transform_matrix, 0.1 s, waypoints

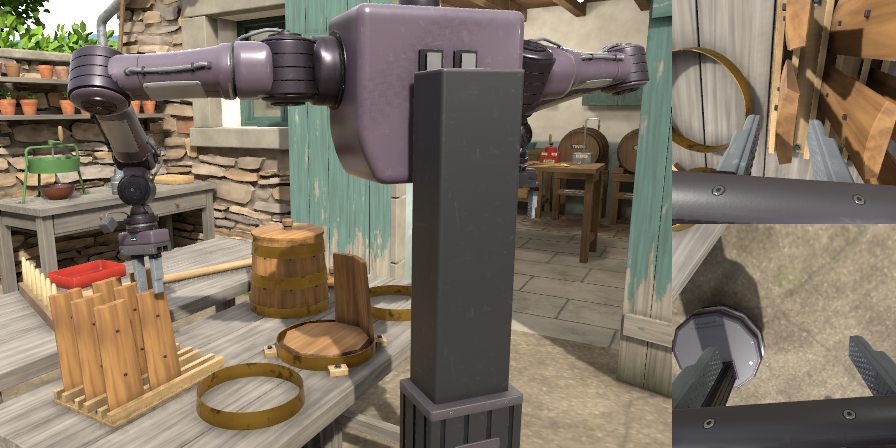R 404 -456 323, 0 1 -100, -5 -100 -1, 110. L 372 462 234, -15 -5 -99, 77 62 -15, 40. Base. Camera -846 451 594, 93 -31 -19, -32 -95 -1
right matrix: 0.999 -0.051 -0.002 0.404 -0.051 -0.999 0.006 -0.456 -0.002 -0.006 -1.000 0.323; gripper: 0.110
left matrix: -0.621 0.768 -0.155 0.372 0.782 0.621 -0.053 0.462 0.056 -0.154 -0.986 0.234; gripper: 0.040
base: 0.000 0.000 0.000

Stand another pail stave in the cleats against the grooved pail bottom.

right matrix: 0.999 -0.040 -0.004 0.404 -0.040 -0.999 0.004 -0.455 -0.004 -0.004 -1.000 0.323
left matrix: -0.621 0.768 -0.153 0.367 0.782 0.621 -0.053 0.461 0.055 -0.153 -0.987 0.201
